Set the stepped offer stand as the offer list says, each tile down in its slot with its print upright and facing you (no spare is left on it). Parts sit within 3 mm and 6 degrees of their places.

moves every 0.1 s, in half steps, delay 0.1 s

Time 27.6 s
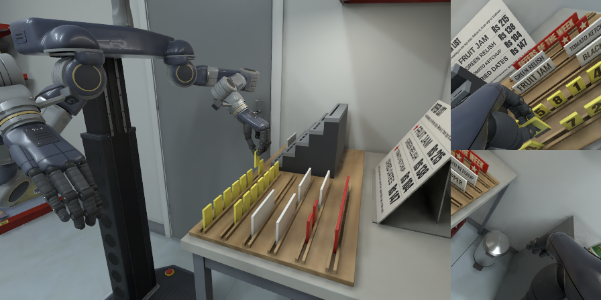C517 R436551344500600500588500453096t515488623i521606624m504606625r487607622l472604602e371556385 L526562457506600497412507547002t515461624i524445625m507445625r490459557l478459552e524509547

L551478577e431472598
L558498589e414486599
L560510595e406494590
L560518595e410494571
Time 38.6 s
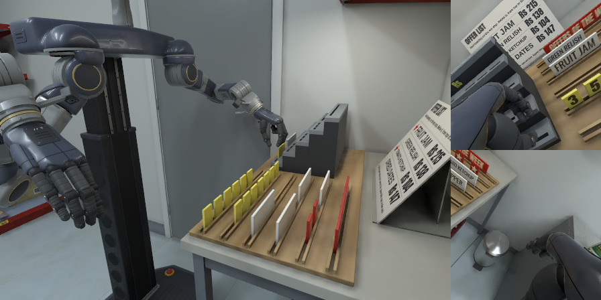C517 R436551344500600500588500453096t515488623i521606624m504606625r487607622l472604602e371556385 L542566481512599492412514546020t515471624i524435625m506436625r490459564l478460557e490526575

L437504407502502503500l501500501e585538413
L437504407502502503500l501500501e582534398
L438504409502500503500l500500501e577532385
L441508414502500503500e563528382
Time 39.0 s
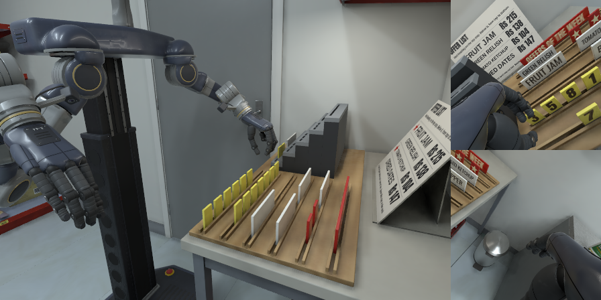C517 R436551344500600500588500453096t515488623i521606624m504606625r487607622l472604602e371556385 L529567461510599494412511547020t515471624i524435625m506436625r490459566l479461559e508534556

L445512421502502503500e546524389
L459518443502502503500
L474522467502500503500
L489514486501500502500
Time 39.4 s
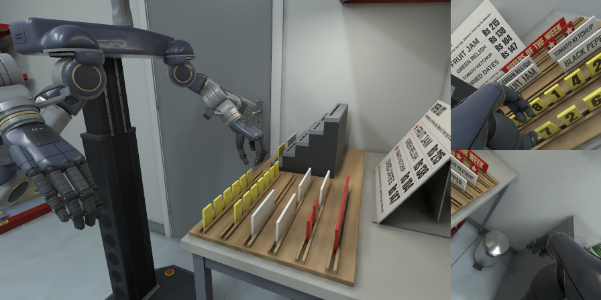C517 R436551344500600500588500453096t515488623i521606624m504606625r487607622l472604602e371556385 L519571446507600496412508547020t515471624i524435625m506436625r490459566l479461560e518540534

hold
hold
hold
L499514503t500497500i500504500m500504500
